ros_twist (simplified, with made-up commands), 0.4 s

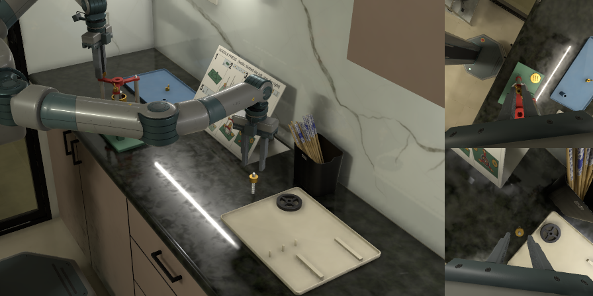R 697 -520 115, 0 1 -100, 50 -87 -1, 47. L 466 116 225, 0 1 -100, 80 61 0, 16. Base. Camera -241 -1807 1140, 46 72 -52, 85 -53 1

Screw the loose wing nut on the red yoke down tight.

right_twist: {linear: {x: 0.000, y: 0.000, z: 0.000}, angular: {x: 0.00, y: 0.00, z: 0.00}}
right_gripper: {position: 0.047}
left_twist: {linear: {x: 0.003, y: 0.001, z: 0.000}, angular: {x: -0.02, y: 0.00, z: -2.13}}
left_gripper: {position: 0.000}
cmd_vel: {linear: {x: 0.000, y: 0.000}, angular: {z: 0.000}}
